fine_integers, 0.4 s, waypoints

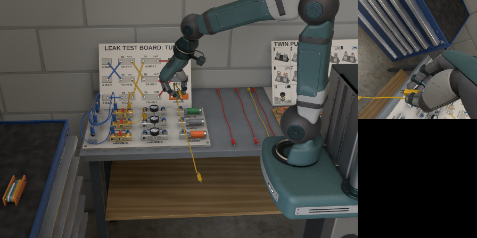R 394 -210 1143, -33 -22 -92, 94 -2 -33, 6, tips 15 36 124, 24 55 125, 6 57 125. Base. Camera 476 1037 1797, -5 -85 -52, -100 6 0
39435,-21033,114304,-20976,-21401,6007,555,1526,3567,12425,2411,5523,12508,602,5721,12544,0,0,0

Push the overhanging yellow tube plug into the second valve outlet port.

51226,-26098,106207,-21550,-23624,6227,0,1560,4874,12009,2284,5007,12327,558,4859,12151,0,0,0
